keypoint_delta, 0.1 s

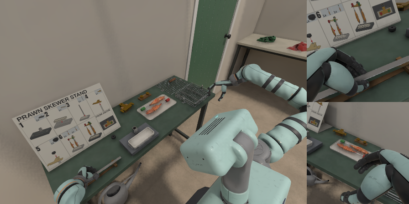R 327 508 670, -34 88 -32, -69 0 72, 50, tips 13 8 105, 20 71 105, 6 71 105. L -280 696 336, 36 87 34, 69 0 -73, 8, tips 13 -27 104, 20 -47 105, 5 -48 105. Base. Camera 727, -1 63 78, 100 2 0

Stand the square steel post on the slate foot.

R500500500498500503504500496t500499500i500500500m500500500 L501478500494500505504500494t501485495i498507498m499505497
